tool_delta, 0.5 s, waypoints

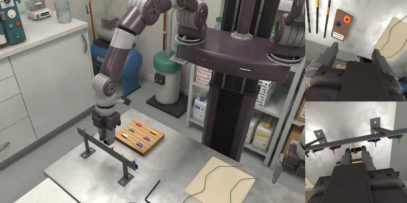R -168 692 720, -6 99 -8, -78 0 62, 29. L 397 636 477, 0 100 0, -88 0 47, 94. Base. Camera 781, 0 59 81, 100 0 0

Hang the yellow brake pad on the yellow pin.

R505498500500500500497 L500500500 B500500500
